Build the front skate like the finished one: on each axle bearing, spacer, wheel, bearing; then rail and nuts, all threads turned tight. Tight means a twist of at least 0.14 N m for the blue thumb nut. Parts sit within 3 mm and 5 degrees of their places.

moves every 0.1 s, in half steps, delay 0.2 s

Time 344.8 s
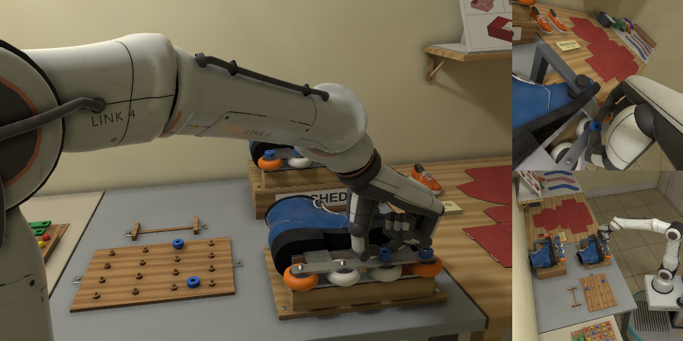C522 R550605401500600500592500539013t524542655i525588657m509564590r485561580l469559573e456516309

Rm500500509r500498506l501497508
R500500500t500501500i500499500m500500508r500499504
R498506500m500499507r501498505l501500504
R497514496m499500503l501500502
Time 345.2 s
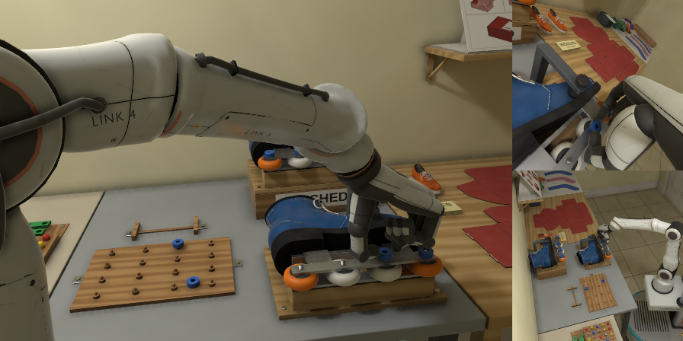C522 R550605401500600500592500539014t524542654i524592656m509563600r485558587l469556580e456516309

R494510481m499500502r500499504l501500502
R494502469r500500503
R513498483m500500501r500501502l501499502
R532500510r500501502
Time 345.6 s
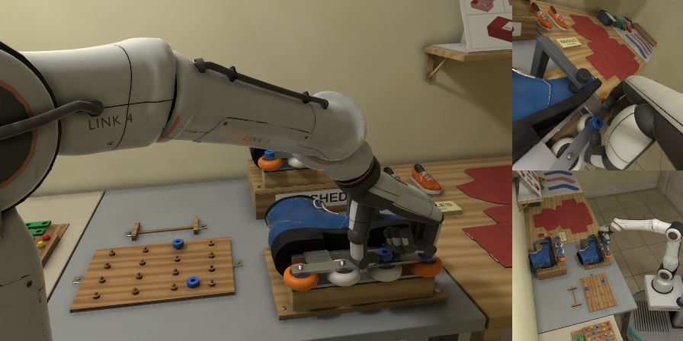C522 R550607399500600500592500539014t524542654i524592657m509562605r486556592l469556583e456515308

R517502538
R487498549
R465500533
R459500499t504506499
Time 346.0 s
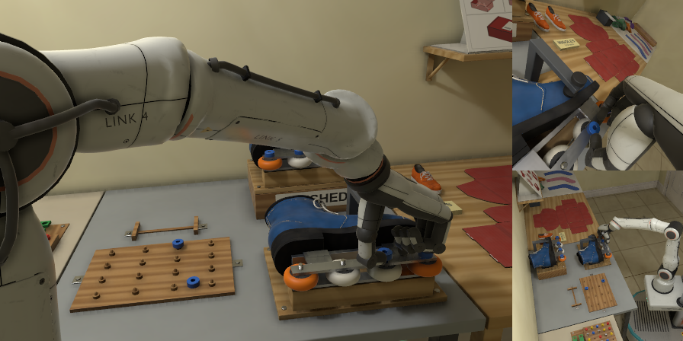C522 R553607402499600500592501539018t521537655i525591656m509562605r486557594l470555585e458516310

R479498463
R511496449t500501500
R536500465
R540500499i500494498
